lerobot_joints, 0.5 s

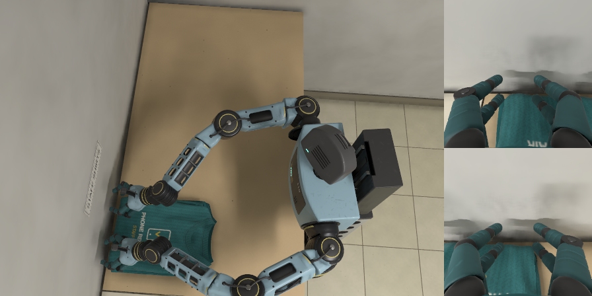R joints 97 -3 -107 49 -125 59 -13, 734 -2 134, 80 -10 -60, -13 -99 0, 48, tips 19 -32 131, 19 32 131, -19 32 131, -19 -32 131. L joints 100 30 -110 69 -115 36 -39, 757 177 134, 79 -11 -60, -13 -99 0, 48, tips 19 33 131, 19 -32 131, -19 -32 132, -19 32 131. Torso joints 593. Base. Camera 420 448 1651, -4 -38 -92, -100 7 1
{"right_j1.pos": 97.0, "right_j2.pos": -3.1, "right_j3.pos": -107.4, "right_j4.pos": 49.5, "right_j5.pos": -125.4, "right_j6.pos": 58.9, "right_j7.pos": -12.9, "right_grip.pos": 43, "right_thumb_x.pos": 18.7, "right_thumb_y.pos": -32.2, "right_thumb_z.pos": 131.1, "right_index_x.pos": 18.6, "right_index_y.pos": 32.2, "right_index_z.pos": 131.0, "right_middle_x.pos": -18.6, "right_middle_y.pos": 32.2, "right_middle_z.pos": 130.9, "right_ring_x.pos": -18.6, "right_ring_y.pos": -32.1, "right_ring_z.pos": 131.3, "left_j1.pos": 100.3, "left_j2.pos": 30.4, "left_j3.pos": -110.0, "left_j4.pos": 68.7, "left_j5.pos": -115.4, "left_j6.pos": 36.4, "left_j7.pos": -39.4, "left_grip.pos": 43, "left_thumb_x.pos": 18.5, "left_thumb_y.pos": 32.5, "left_thumb_z.pos": 131.3, "left_index_x.pos": 18.6, "left_index_y.pos": -32.0, "left_index_z.pos": 131.4, "left_middle_x.pos": -18.6, "left_middle_y.pos": -32.0, "left_middle_z.pos": 131.7, "left_ring_x.pos": -18.6, "left_ring_y.pos": 31.9, "left_ring_z.pos": 131.5, "t1.pos": 592.8, "forward.pos": 0.0, "left.pos": 0.0, "turn_left.pos": 0.0}

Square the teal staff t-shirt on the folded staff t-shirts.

{"right_j1.pos": 102.7, "right_j2.pos": 1.4, "right_j3.pos": -104.3, "right_j4.pos": 60.3, "right_j5.pos": -121.1, "right_j6.pos": 66.6, "right_j7.pos": -12.9, "right_grip.pos": 56, "right_thumb_x.pos": 18.7, "right_thumb_y.pos": -40.5, "right_thumb_z.pos": 131.1, "right_index_x.pos": 18.6, "right_index_y.pos": 40.1, "right_index_z.pos": 131.0, "right_middle_x.pos": -18.6, "right_middle_y.pos": 39.9, "right_middle_z.pos": 130.9, "right_ring_x.pos": -18.6, "right_ring_y.pos": -40.0, "right_ring_z.pos": 131.3, "left_j1.pos": 106.2, "left_j2.pos": 35.9, "left_j3.pos": -108.7, "left_j4.pos": 78.2, "left_j5.pos": -110.8, "left_j6.pos": 44.1, "left_j7.pos": -41.4, "left_grip.pos": 55, "left_thumb_x.pos": 18.5, "left_thumb_y.pos": 40.3, "left_thumb_z.pos": 131.3, "left_index_x.pos": 18.6, "left_index_y.pos": -39.9, "left_index_z.pos": 131.4, "left_middle_x.pos": -18.6, "left_middle_y.pos": -39.9, "left_middle_z.pos": 131.6, "left_ring_x.pos": -18.6, "left_ring_y.pos": 39.9, "left_ring_z.pos": 131.5, "t1.pos": 592.8, "forward.pos": 0.0, "left.pos": 0.0, "turn_left.pos": 0.0}
